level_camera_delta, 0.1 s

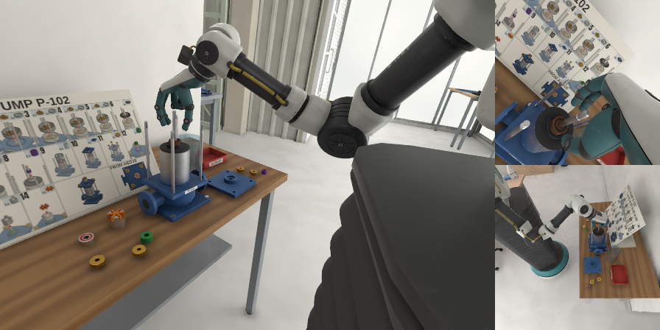R -160 204 658, -2 100 0, -92 -2 40, 42, tips 15 18 124, 23 76 125, 6 75 125, -10 40 66, -21 39 59. Base. Camera 435, 4 42 91, 99 -10 0

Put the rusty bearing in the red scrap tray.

R500521500500500500501t500500500i500500500m500500500r500500500l500500500 B500500500
